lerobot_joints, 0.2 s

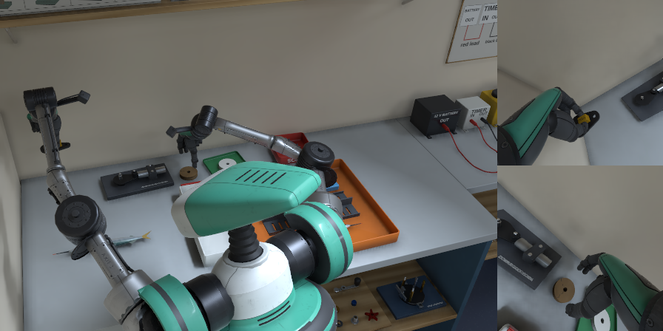R joints 110 45 -76 89 -118 82 -128, 680 -213 73, 0 1 -100, 99 -17 0, 70, tips 15 3 124, 24 89 125, 6 89 126, -10 42 58, -22 41 53. L joints 129 12 -72 27 80 -81 1, 754 163 238, 0 -1 -100, -97 25 0, 2, tips 15 -34 124, 16 -58 126, 7 -45 63, -10 -43 56, -22 -42 51. Torso joints 111. Base. Camera -539 532 1113, 62 -50 -60, -61 -79 3
{"right_j1.pos": 109.7, "right_j2.pos": 45.4, "right_j3.pos": -75.9, "right_j4.pos": 88.8, "right_j5.pos": -118.3, "right_j6.pos": 81.6, "right_j7.pos": -128.5, "right_grip.pos": 73, "right_thumb_x.pos": 14.8, "right_thumb_y.pos": 3.5, "right_thumb_z.pos": 124.1, "right_index_x.pos": 24.1, "right_index_y.pos": 88.8, "right_index_z.pos": 125.4, "right_middle_x.pos": 6.5, "right_middle_y.pos": 88.9, "right_middle_z.pos": 125.5, "right_ring_x.pos": -10.0, "right_ring_y.pos": 42.0, "right_ring_z.pos": 58.4, "right_little_x.pos": -22.0, "right_little_y.pos": 40.5, "right_little_z.pos": 53.3, "left_j1.pos": 129.3, "left_j2.pos": 12.1, "left_j3.pos": -72.4, "left_j4.pos": 26.9, "left_j5.pos": 79.7, "left_j6.pos": -81.1, "left_j7.pos": 1.0, "left_grip.pos": 2, "left_thumb_x.pos": 14.7, "left_thumb_y.pos": -34.5, "left_thumb_z.pos": 124.3, "left_index_x.pos": 15.7, "left_index_y.pos": -58.5, "left_index_z.pos": 125.6, "left_middle_x.pos": 6.5, "left_middle_y.pos": -45.2, "left_middle_z.pos": 62.7, "left_ring_x.pos": -9.9, "left_ring_y.pos": -43.0, "left_ring_z.pos": 55.7, "left_little_x.pos": -21.9, "left_little_y.pos": -42.0, "left_little_z.pos": 51.1, "t1.pos": 111.4, "forward.pos": 0.0, "left.pos": 0.0, "turn_left.pos": 0.0}

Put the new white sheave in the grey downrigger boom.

{"right_j1.pos": 112.6, "right_j2.pos": 48.8, "right_j3.pos": -73.6, "right_j4.pos": 88.9, "right_j5.pos": -115.0, "right_j6.pos": 84.4, "right_j7.pos": -132.9, "right_grip.pos": 76, "right_thumb_x.pos": 14.8, "right_thumb_y.pos": 2.3, "right_thumb_z.pos": 124.1, "right_index_x.pos": 24.0, "right_index_y.pos": 90.8, "right_index_z.pos": 125.4, "right_middle_x.pos": 6.4, "right_middle_y.pos": 90.0, "right_middle_z.pos": 125.5, "right_ring_x.pos": -10.0, "right_ring_y.pos": 41.0, "right_ring_z.pos": 62.6, "right_little_x.pos": -21.4, "right_little_y.pos": 40.0, "right_little_z.pos": 57.0, "left_j1.pos": 129.3, "left_j2.pos": 12.1, "left_j3.pos": -72.4, "left_j4.pos": 26.9, "left_j5.pos": 79.7, "left_j6.pos": -81.1, "left_j7.pos": 1.1, "left_grip.pos": 0, "left_thumb_x.pos": 16.0, "left_thumb_y.pos": -45.4, "left_thumb_z.pos": 120.9, "left_index_x.pos": 17.7, "left_index_y.pos": -46.6, "left_index_z.pos": 121.7, "left_middle_x.pos": 6.5, "left_middle_y.pos": -45.4, "left_middle_z.pos": 63.4, "left_ring_x.pos": -10.0, "left_ring_y.pos": -43.2, "left_ring_z.pos": 55.4, "left_little_x.pos": -21.5, "left_little_y.pos": -41.9, "left_little_z.pos": 51.3, "t1.pos": 111.4, "forward.pos": 0.1, "left.pos": -0.1, "turn_left.pos": 0.0}
